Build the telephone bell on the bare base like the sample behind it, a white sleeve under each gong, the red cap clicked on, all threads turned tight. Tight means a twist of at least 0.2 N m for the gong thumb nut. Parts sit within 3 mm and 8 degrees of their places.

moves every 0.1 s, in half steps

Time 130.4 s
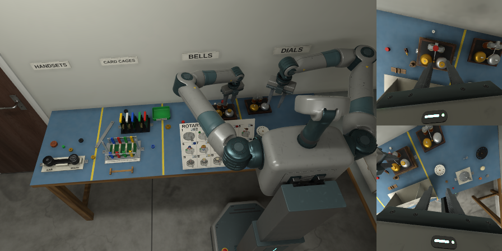C555 R608776471499600500590500457044e692706479 L555821513495599509591500541044e490728462

B492545499
B491549499
B491552500
B490556500
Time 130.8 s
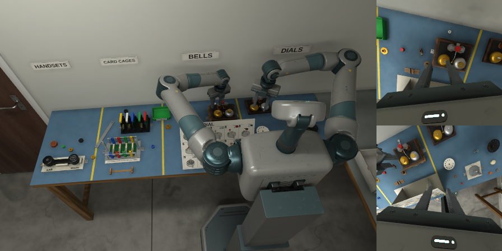C555 R585776465499600500590500457044e672706474 L533820507495599510591500541044e470728457

B489559500
B489562500
B489565500
B488567500
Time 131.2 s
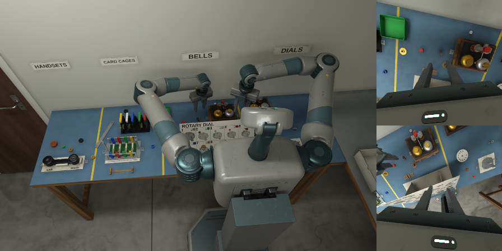C555 R559776458499600500590500457044e646706467 L506820500495599510591500541044e444728450

B488569500
B487571500
B487572500
B487573500
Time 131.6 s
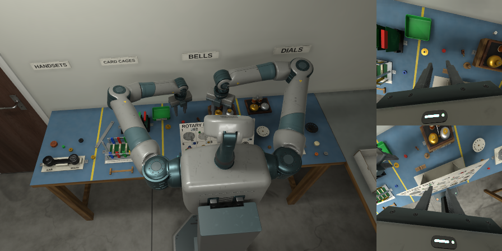C555 R529776450500600500590500457044e617706459 L476821492495599510591500541044e414728443

L500498497 B487574500
B487575500
B487575500
B487575500
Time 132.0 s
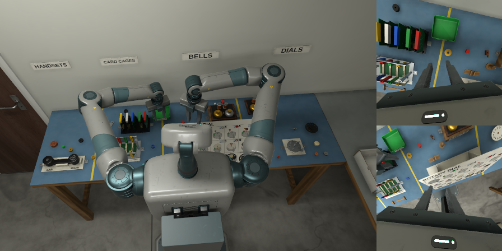C555 R501776443500600500590500457044e585706451 L448821485495599510591500541044e383728435

B486575499
B487574499
B487573500
B487571500
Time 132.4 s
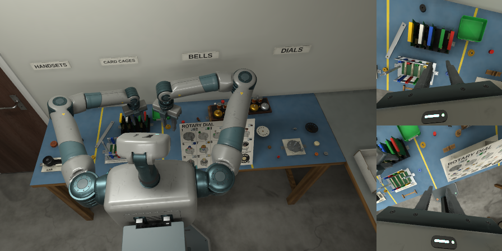C555 R466776434500600500590500457044e554706442 L413821476496599510591500541044e352728427

B487569500
B488568500
B489566500
B489563500
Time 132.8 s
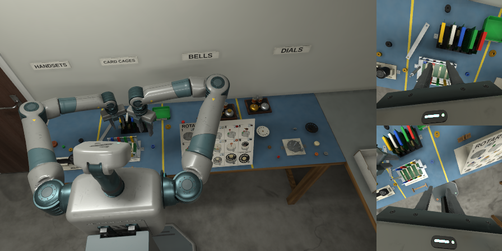C555 R438776427500600500590500457044e525706435 L385821468496599510591500541044e323728419

B490560500
B490557500
B490554500
R503498497500500500500 B491550500
